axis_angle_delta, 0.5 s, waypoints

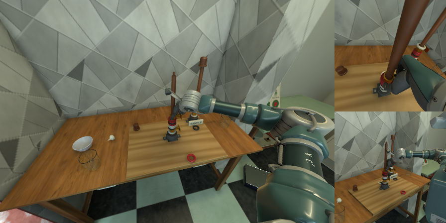R 587 -287 213, 29 32 -90, 74 -67 0, 25, tips 15 19 124, 15 73 125, 6 44 66, -10 42 58, -22 41 53. Base. Head -25 35. Camera 133 -42 610, 74 -34 -58, -42 -91 0

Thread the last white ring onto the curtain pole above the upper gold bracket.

position: -3.1 -0.6 3.9; rotation: -0.64 0.55 -0.53 6.6; gripper: 4.0; thumb: 0.0 -1.0 0.0; index: 0.0 1.1 0.0; middle: 0.0 -0.1 0.8; ring: 0.0 -0.1 0.6; little: 0.0 -0.1 0.6
base: 0.0 0.0 0.0
